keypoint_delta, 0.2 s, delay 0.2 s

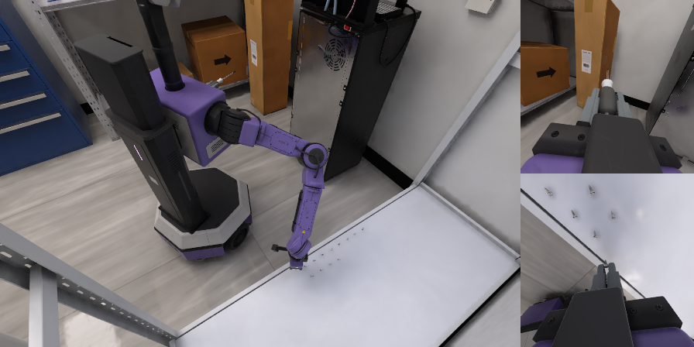R 120 1089 409, 0 100 4, -7 3 -100, 7. L -287 753 1329, 60 0 80, 80 5 -60, 29. Base. Camera 1312, -2 76 65, 100 3 0

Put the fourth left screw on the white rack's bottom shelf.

R498550492500501486501499500 L500500500492499506508500494 B500500500
